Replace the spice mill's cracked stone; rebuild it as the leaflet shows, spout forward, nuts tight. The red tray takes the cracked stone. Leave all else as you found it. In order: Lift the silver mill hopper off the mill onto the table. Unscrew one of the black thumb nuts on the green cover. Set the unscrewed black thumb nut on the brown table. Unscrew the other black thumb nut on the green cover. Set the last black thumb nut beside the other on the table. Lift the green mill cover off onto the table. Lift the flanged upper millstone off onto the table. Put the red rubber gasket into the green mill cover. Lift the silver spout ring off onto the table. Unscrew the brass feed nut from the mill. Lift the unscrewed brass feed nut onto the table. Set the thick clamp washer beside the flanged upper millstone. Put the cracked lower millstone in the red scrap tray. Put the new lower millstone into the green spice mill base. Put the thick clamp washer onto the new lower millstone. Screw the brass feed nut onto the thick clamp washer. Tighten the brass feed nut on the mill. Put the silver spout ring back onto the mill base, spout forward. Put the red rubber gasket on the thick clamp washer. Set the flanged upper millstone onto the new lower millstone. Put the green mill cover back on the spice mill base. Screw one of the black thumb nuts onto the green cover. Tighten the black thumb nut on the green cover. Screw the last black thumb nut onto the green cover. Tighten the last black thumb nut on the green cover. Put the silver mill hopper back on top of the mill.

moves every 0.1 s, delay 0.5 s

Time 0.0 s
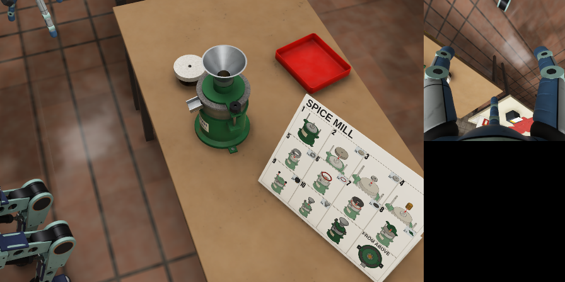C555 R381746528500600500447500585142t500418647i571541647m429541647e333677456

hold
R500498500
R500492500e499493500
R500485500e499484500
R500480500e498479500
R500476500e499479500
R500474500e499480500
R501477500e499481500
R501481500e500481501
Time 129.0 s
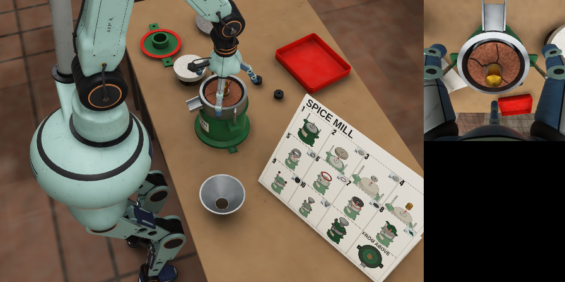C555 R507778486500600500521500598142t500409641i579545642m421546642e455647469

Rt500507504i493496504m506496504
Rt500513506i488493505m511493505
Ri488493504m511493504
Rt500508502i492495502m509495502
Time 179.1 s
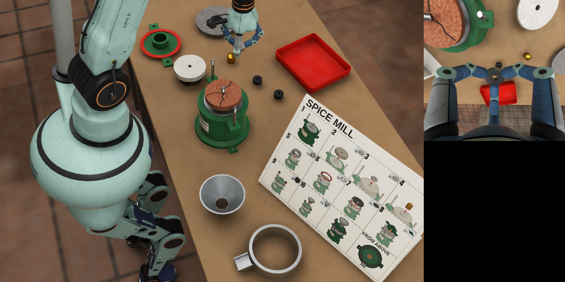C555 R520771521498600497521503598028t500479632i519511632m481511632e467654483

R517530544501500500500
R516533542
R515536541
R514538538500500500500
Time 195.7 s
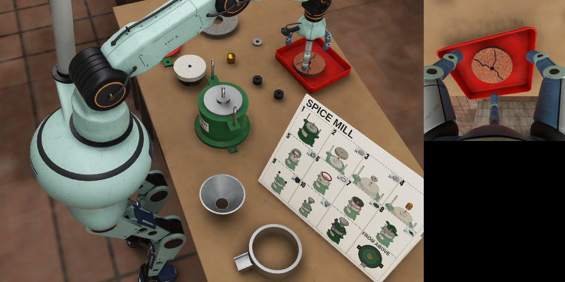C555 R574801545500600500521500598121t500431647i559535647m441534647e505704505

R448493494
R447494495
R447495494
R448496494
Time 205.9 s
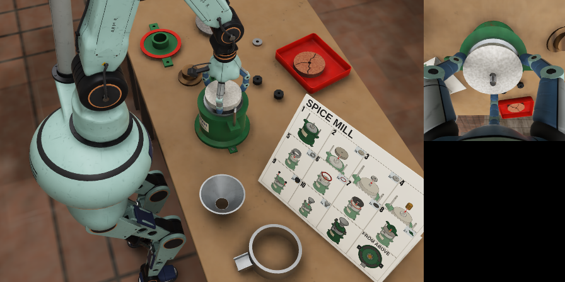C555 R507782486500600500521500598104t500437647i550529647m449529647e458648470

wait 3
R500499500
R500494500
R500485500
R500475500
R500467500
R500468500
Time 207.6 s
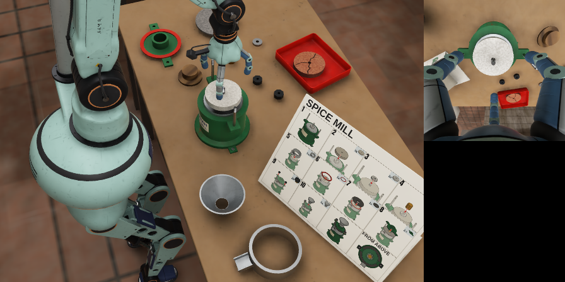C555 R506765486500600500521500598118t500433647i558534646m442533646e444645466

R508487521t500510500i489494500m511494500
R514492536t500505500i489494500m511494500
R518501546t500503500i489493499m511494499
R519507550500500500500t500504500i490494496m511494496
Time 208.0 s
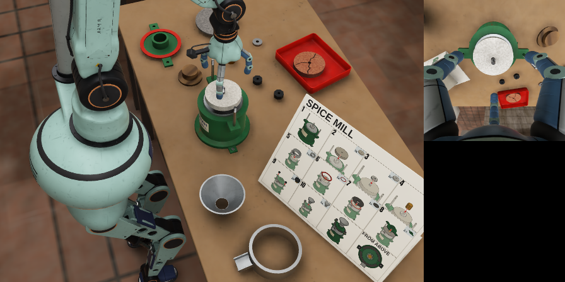C555 R506764486500600500521500598117t500433647i557533646m442533646e444645466

R518512550t500507500i490494491m510494491
R517515549t500509499i489494488m511494488
R518517548t500512494i496498494m504498494
R518519548t500512490i497498495m503498495
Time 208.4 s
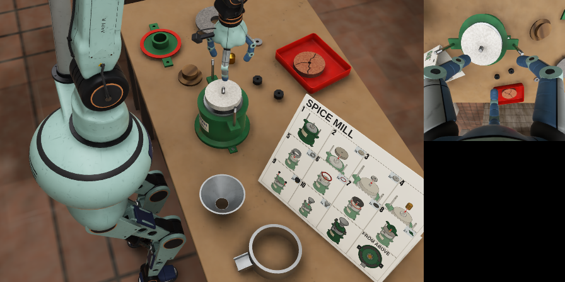C555 R511760498500600500521500598086t500446647i543525646m457525646e447645467

R518521548t500512487m502499497
R518523547t500510496i495497497m505497497
R517524545t500499502i499499499m501500499
R517526546t500499499
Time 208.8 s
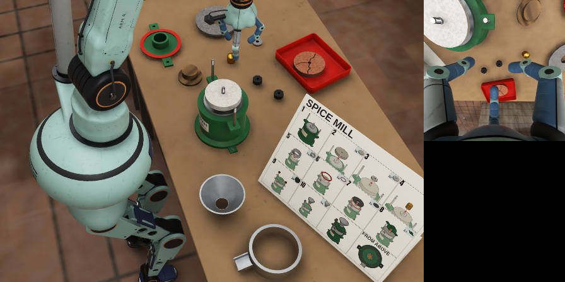C555 R519765520500600499521501598059t500454646i529517636m471517636e461651478

R517528545t500500496
R517530544t500504498i494497497m506496497
R516532541t500499501i501500500m499500500
R515535539t500500499
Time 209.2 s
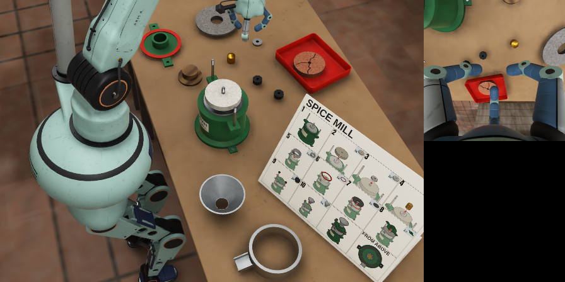C555 R527775540500600499521501598044t500469636i526515633m474515632e473660492

R513537534t500500498
R511538528m499501501
R508533518
R504525508
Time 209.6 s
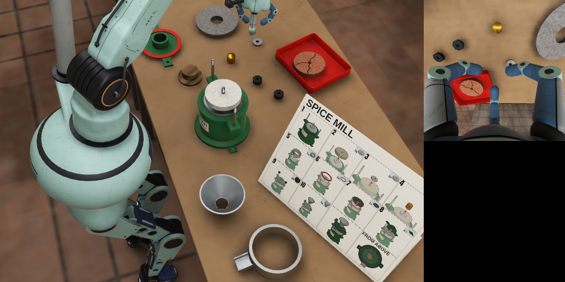C555 R535787560499600499521501598041t500469634i524514631m476514631e483675507

R502515503
R501506501
hold
hold
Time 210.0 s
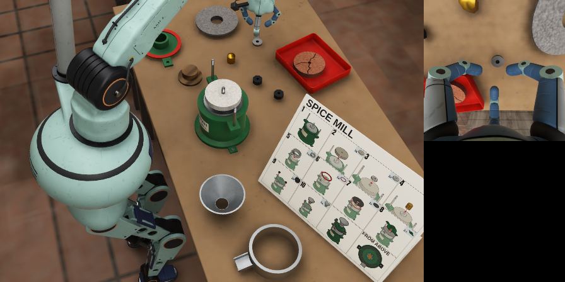C555 R540803574499600499521501598046t500469633i527515633m473516633e489694518

hold
hold
R500508499
R500516499
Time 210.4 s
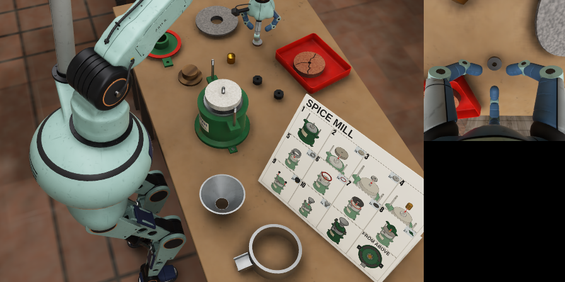C555 R540808575500600500521500598046t500469633i527515633m473516633e491700521

R500522500
R500523500
R500520500
R500513500
R500506500
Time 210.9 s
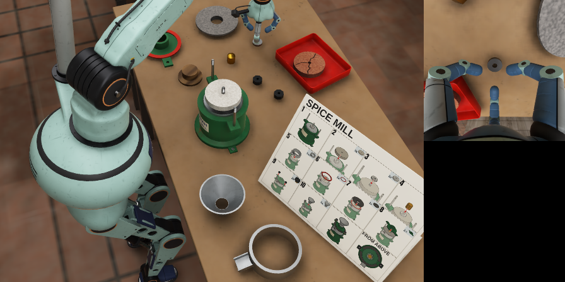C555 R540811575500600500521500598046t500469633i527515633m473516633e491700521

R500502500
hold
hold
Rt500505500i495498500m505497500
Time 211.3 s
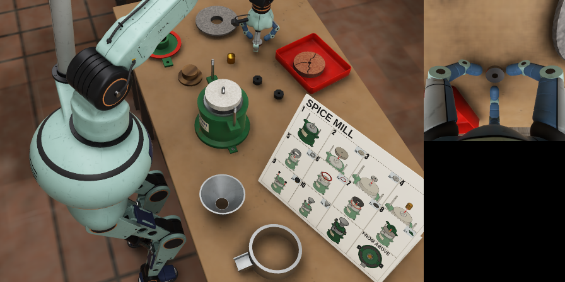C555 R540820575500600500521500598046t500469633i527515633m473516633e492706523

Rt500511500i489495500m510494500
Rt500512500i489494500m510494500
Rt500503498i497498498m503498498
Rt500502497i496498496m504498496
Rt500504496i493496494m507496494
hold
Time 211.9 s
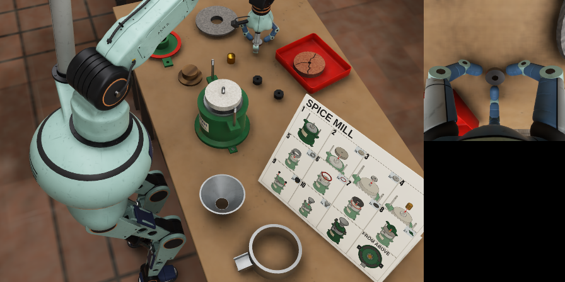C555 R541820575500600500521500598044t500470633i526515633m474515633e493707523

Rt500506498m507496497
Ri493496497
hold
hold
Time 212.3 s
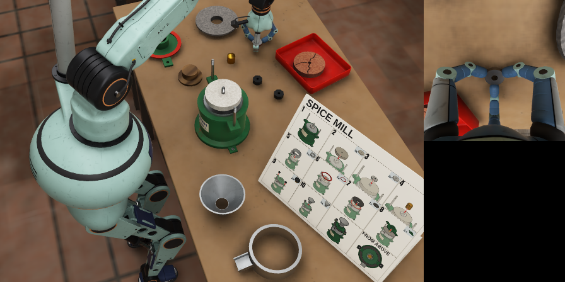C555 R540821575500600500521500598029t500477632i520511632m480511632e493707523

R500490499
R499479497
R496468490
R493461481
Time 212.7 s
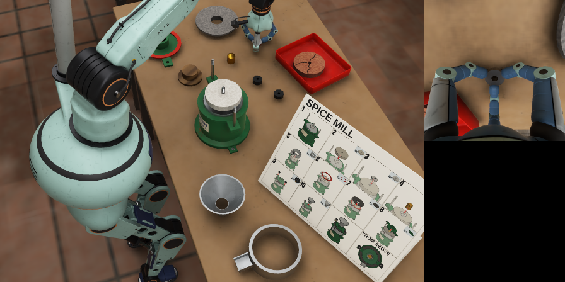C555 R540821575500600500521500598028t500478632i519511631m481511631e493707523

R490460473
R488463468
R487466465
R487469462
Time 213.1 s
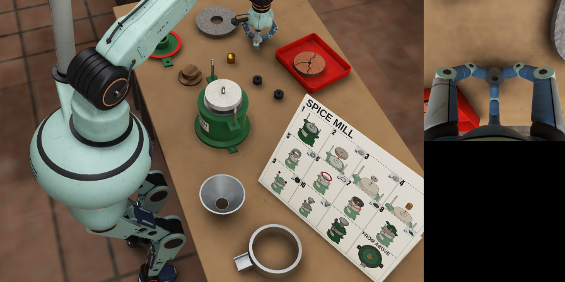C555 R540816574500600500521500598028t500479632i519511632m481511631e492704522

R486470461499500501500
R486471461
R486473459
R485474458498500501500
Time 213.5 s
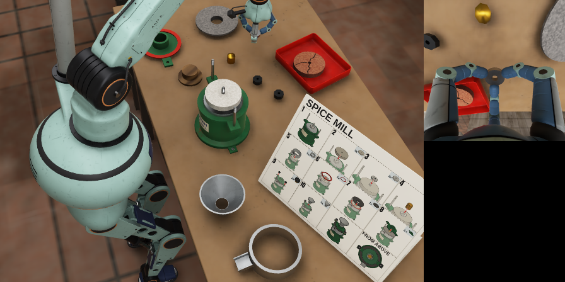C555 R536799564501600501521499598028t500479632i519511632m481511631e487685513

R485475457
R485476458
R484478457
R484479456
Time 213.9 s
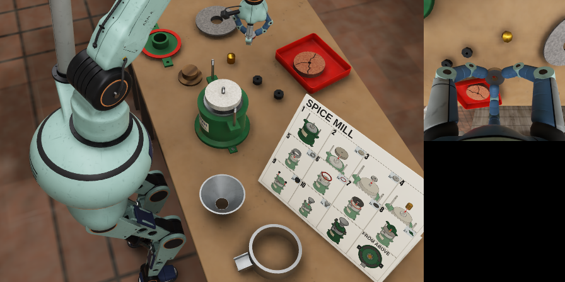C555 R530786547500600500521499598028t500479632i519511632m481511631e480669500

R484481456
R484482455
R484485454
R483489454498500501500
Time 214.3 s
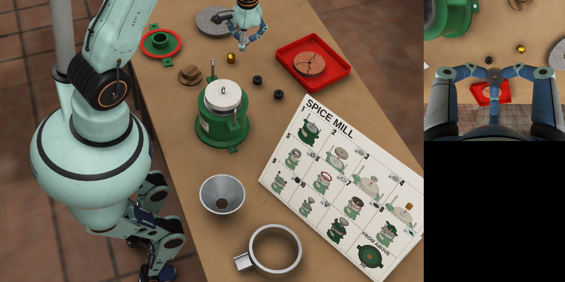C555 R523775529500600500521500598028t500479632i519511632m481511631e471657487

R483496454
R485504458
R490515471
R495523484
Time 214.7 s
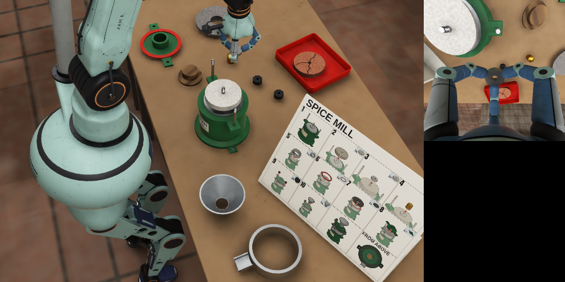C555 R515767509500600500521500598028t500479632i519511632m481511631e458649474

R499522494t500505497m507498497
R500516498
R499508500
hold
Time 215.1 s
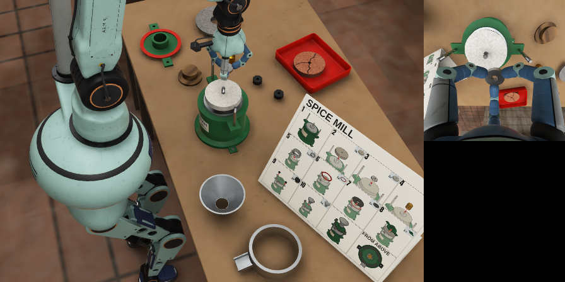C555 R508765490499600499521501598028t500479632i519511632m481511631e447645467

R500500500
hold
hold
R500502500
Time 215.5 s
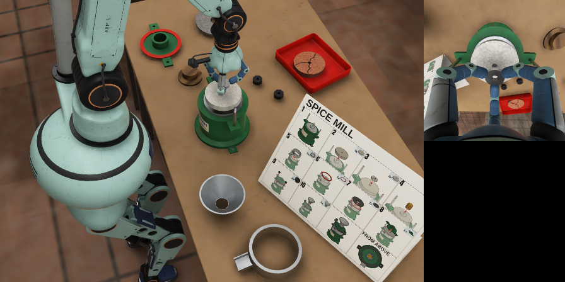C555 R507774485499600498521502598028t500479632i519511632m482511631e452647468

R500504500
R500505499
R500505499
R500505500
R500505501
